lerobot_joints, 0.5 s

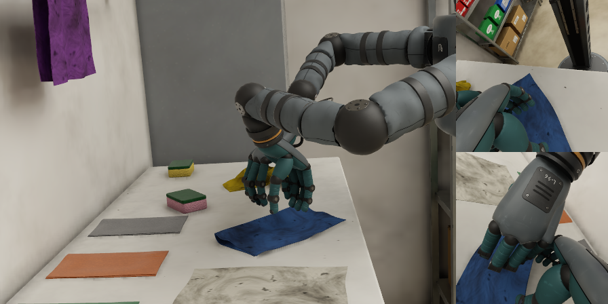R joints 94 35 -110 110 61 -42 50, 442 -9 65, -4 4 -100, 76 65 -1, 64, tips 15 7 124, 21 86 125, 4 86 125, -12 87 122, -28 89 109. L joints 69 29 -69 85 96 -93 -78, 417 76 67, 14 14 -98, 65 74 20, 64, tips 15 -7 124, 21 -86 125, 4 -86 125, -13 -86 122, -27 -88 109. Torso joints 770. Camera 380 1201 401, 13 -97 -19, -99 -11 -8
{"right_j1.pos": 93.9, "right_j2.pos": 35.0, "right_j3.pos": -109.8, "right_j4.pos": 109.6, "right_j5.pos": 60.7, "right_j6.pos": -42.3, "right_j7.pos": 50.0, "right_grip.pos": 67, "right_thumb_x.pos": 14.9, "right_thumb_y.pos": 7.2, "right_thumb_z.pos": 124.3, "right_index_x.pos": 21.1, "right_index_y.pos": 86.1, "right_index_z.pos": 125.3, "right_middle_x.pos": 3.9, "right_middle_y.pos": 86.2, "right_middle_z.pos": 125.1, "right_ring_x.pos": -12.4, "right_ring_y.pos": 86.7, "right_ring_z.pos": 121.5, "right_little_x.pos": -27.9, "right_little_y.pos": 88.8, "right_little_z.pos": 109.4, "left_j1.pos": 69.1, "left_j2.pos": 29.3, "left_j3.pos": -68.9, "left_j4.pos": 85.3, "left_j5.pos": 95.9, "left_j6.pos": -92.9, "left_j7.pos": -78.1, "left_grip.pos": 66, "left_thumb_x.pos": 14.9, "left_thumb_y.pos": -7.4, "left_thumb_z.pos": 124.1, "left_index_x.pos": 21.1, "left_index_y.pos": -86.1, "left_index_z.pos": 125.0, "left_middle_x.pos": 3.6, "left_middle_y.pos": -86.1, "left_middle_z.pos": 125.1, "left_ring_x.pos": -12.6, "left_ring_y.pos": -86.3, "left_ring_z.pos": 121.8, "left_little_x.pos": -27.1, "left_little_y.pos": -88.4, "left_little_z.pos": 109.4, "t1.pos": 770.0}

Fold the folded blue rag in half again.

{"right_j1.pos": 93.1, "right_j2.pos": 32.5, "right_j3.pos": -109.9, "right_j4.pos": 105.3, "right_j5.pos": 63.9, "right_j6.pos": -38.5, "right_j7.pos": 44.0, "right_grip.pos": 67, "right_thumb_x.pos": 15.1, "right_thumb_y.pos": 6.9, "right_thumb_z.pos": 124.2, "right_index_x.pos": 21.1, "right_index_y.pos": 86.3, "right_index_z.pos": 125.3, "right_middle_x.pos": 3.9, "right_middle_y.pos": 86.4, "right_middle_z.pos": 125.1, "right_ring_x.pos": -12.4, "right_ring_y.pos": 86.9, "right_ring_z.pos": 121.5, "right_little_x.pos": -27.8, "right_little_y.pos": 88.8, "right_little_z.pos": 109.5, "left_j1.pos": 68.3, "left_j2.pos": 29.4, "left_j3.pos": -69.9, "left_j4.pos": 89.2, "left_j5.pos": 95.1, "left_j6.pos": -93.1, "left_j7.pos": -78.1, "left_grip.pos": 66, "left_thumb_x.pos": 15.0, "left_thumb_y.pos": -7.7, "left_thumb_z.pos": 124.1, "left_index_x.pos": 21.1, "left_index_y.pos": -86.3, "left_index_z.pos": 125.0, "left_middle_x.pos": 3.6, "left_middle_y.pos": -86.3, "left_middle_z.pos": 125.2, "left_ring_x.pos": -12.5, "left_ring_y.pos": -86.5, "left_ring_z.pos": 121.8, "left_little_x.pos": -27.3, "left_little_y.pos": -89.5, "left_little_z.pos": 109.4, "t1.pos": 769.9}
